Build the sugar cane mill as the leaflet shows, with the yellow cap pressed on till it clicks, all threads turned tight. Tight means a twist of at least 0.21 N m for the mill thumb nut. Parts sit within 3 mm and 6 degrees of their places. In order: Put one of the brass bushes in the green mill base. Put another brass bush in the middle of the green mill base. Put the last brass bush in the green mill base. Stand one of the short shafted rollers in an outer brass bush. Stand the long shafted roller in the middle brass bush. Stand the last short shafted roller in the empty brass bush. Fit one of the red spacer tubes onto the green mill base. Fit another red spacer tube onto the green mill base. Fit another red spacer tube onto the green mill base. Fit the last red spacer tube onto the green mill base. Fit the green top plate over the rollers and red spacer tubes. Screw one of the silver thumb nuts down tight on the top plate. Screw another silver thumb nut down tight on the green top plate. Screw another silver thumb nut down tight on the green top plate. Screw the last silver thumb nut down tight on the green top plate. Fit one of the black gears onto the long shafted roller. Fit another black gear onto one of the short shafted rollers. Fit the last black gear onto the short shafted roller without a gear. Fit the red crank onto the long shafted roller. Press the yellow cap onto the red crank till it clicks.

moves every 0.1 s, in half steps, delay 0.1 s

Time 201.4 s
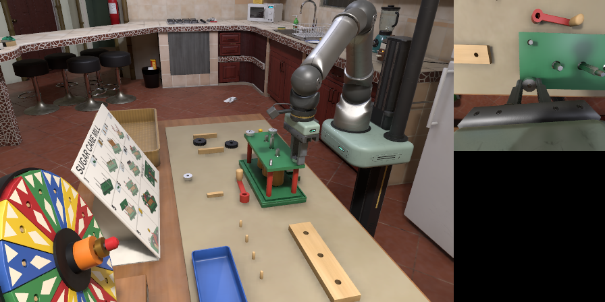C527 R552613460500600500487500599027e605522526

R500500498500614502500
R500500498500614500500
R500500498500616500500
R500500498500614502500
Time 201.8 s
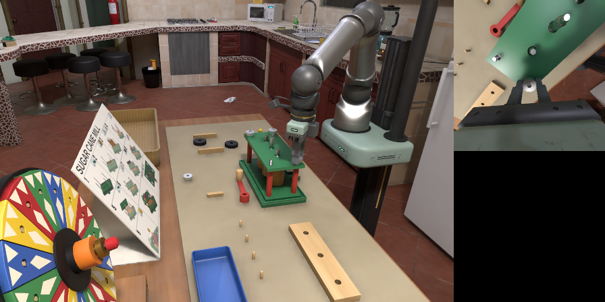C527 R552613460500600500567500575027e610523522

R500500498500604502500
R500500500500586500494
R500500500498552500500e517506490
R500500500500520500494
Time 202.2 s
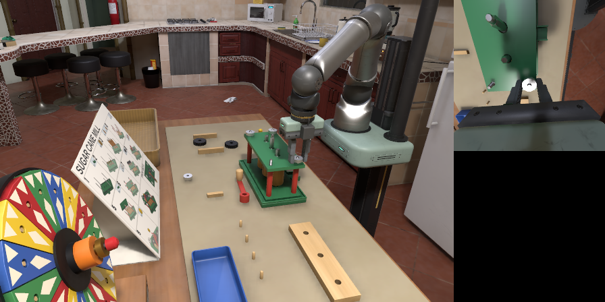C527 R552613460500600500599500513028e614525519

R500500500500504500504
hold
hold
hold
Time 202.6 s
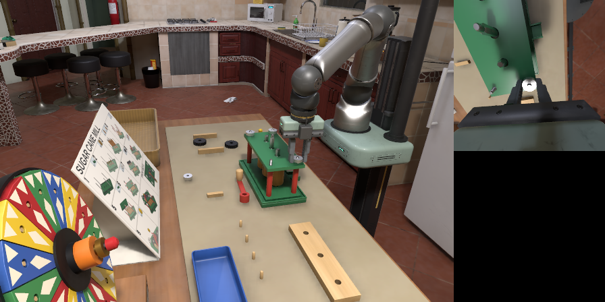C527 R552613460500600500599500511028e614525519

hold
hold
R500500500500498500510
hold
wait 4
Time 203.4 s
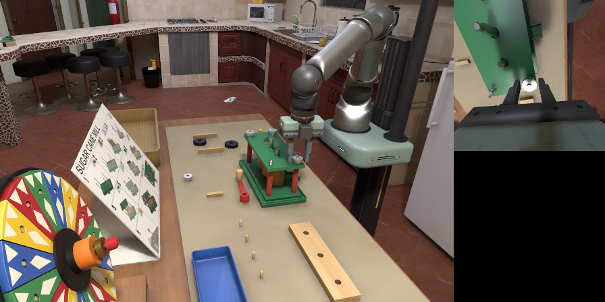C527 R552613460500600500599500512038e614525519

R500474500502496500500
R498448502502490502500
R491440505502482502500
R477448509504476501503
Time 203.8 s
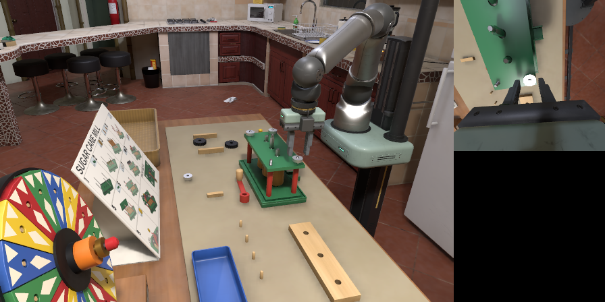C527 R552604461499600501598501520038e614523521

R446472519506468501500
R421498526508460501500
R399520533508456503500
R394530535506456503500
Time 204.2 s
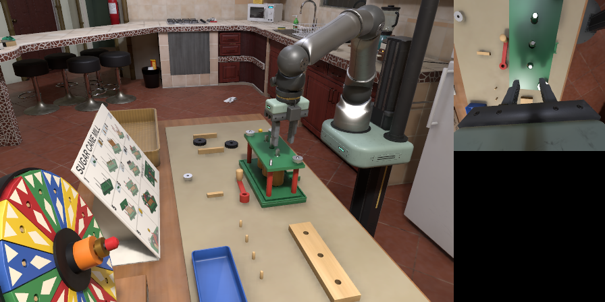C527 R535602466497600506588500547041e604527521

R392534536507456505500
R391536534507456505504
R391536534507456505500
R390536536505456507500
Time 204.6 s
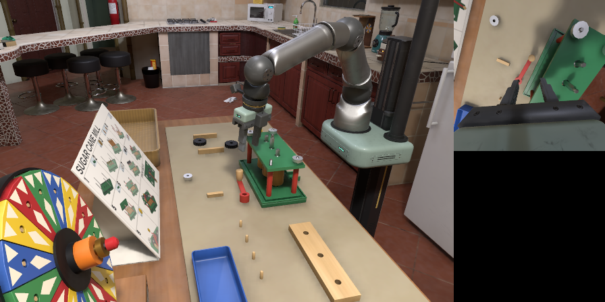C527 R511610474491599509568500573045e589536520

R392536536505456507500
R393534533503454508503
R391536532503454508500
R391538532503456510500
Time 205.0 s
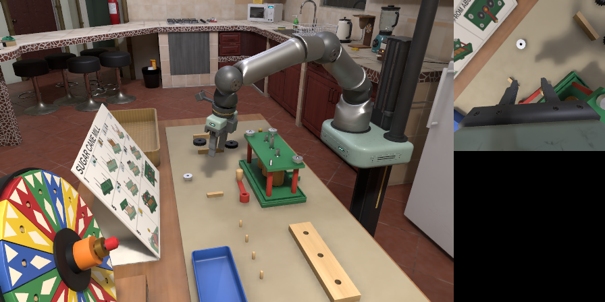C527 R487618481482598508539500592048e574547523

R399546529501456510500
R412554525501458508500
R442554517501468506500
R470548506501478506500
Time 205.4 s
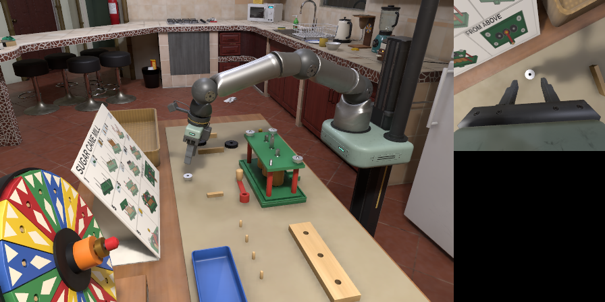C527 R469629487476597503510500599048e562560528

R490524499
R498508500
hold
hold
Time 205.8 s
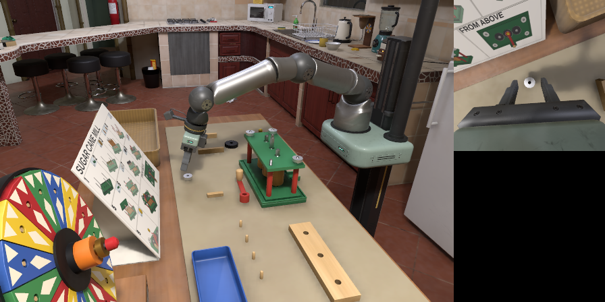C527 R467632487474596502506500600048e562561528

hold
hold
R500520498500474500500
R501540496500452500500
R502550498500450498500
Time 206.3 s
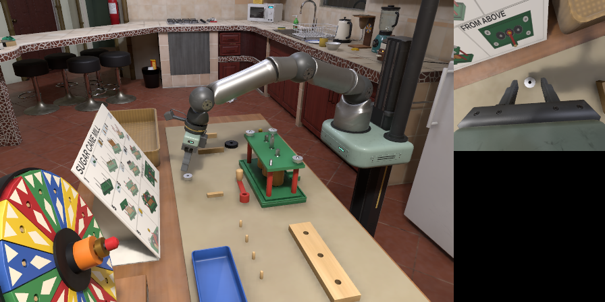C527 R467635487474596498492500600048e561560530

R501546496500456498487
R500532498500474500500
R500514500498492500460
R502502500498500500465
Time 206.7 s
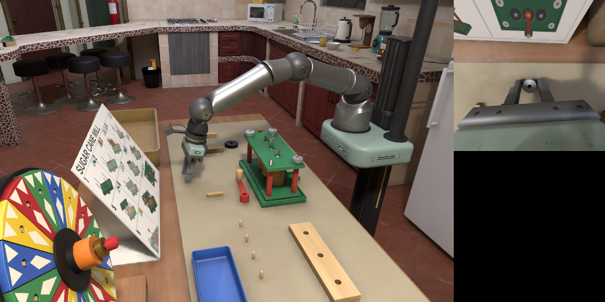C527 R468644486475597492467500594028e559562532

R500502500
hold
hold
hold
R517486492
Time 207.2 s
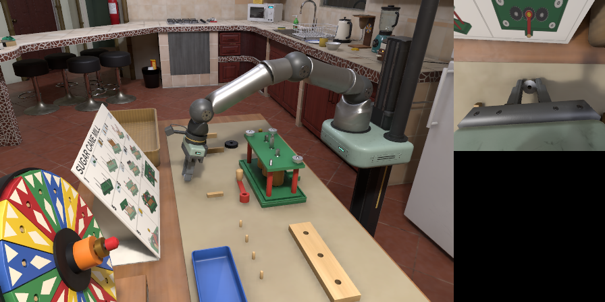C527 R468643486475597491468500595027e559562532

R534468482
R557448471
R572442465502498500500
R582436460
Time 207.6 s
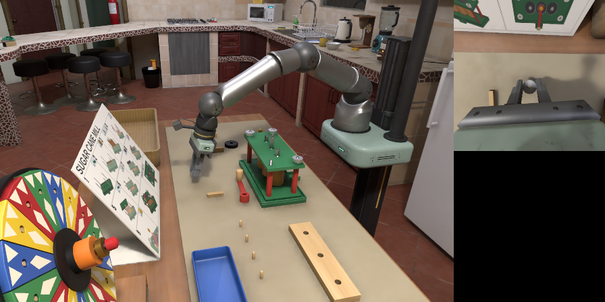C527 R479634480475596491467500594027e567549530

R583436457
R584436459e567440486
R586436459500498500500
R585434457
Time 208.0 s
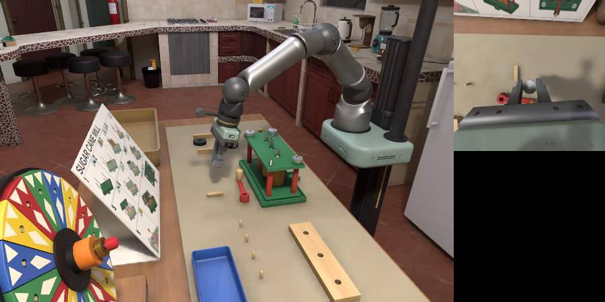C527 R498620471475596491466500594027e582535527

R584436459
R584438459
R583438457500498500500
R582438460
